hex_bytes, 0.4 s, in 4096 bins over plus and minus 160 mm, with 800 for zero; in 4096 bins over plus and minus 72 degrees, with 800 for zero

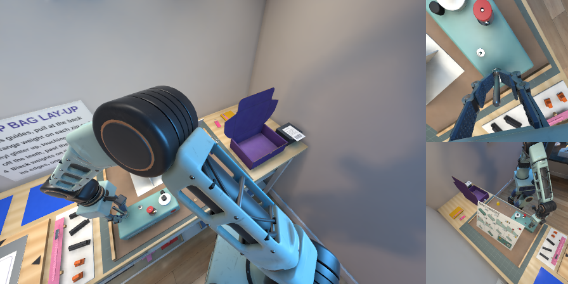R -362 607 160, 0 100 1, 17 1 -99, 34. Base. Camera 1526, 0 75 66, 100 0 0

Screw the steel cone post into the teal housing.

8057FD7FF8038022E3C62800800800
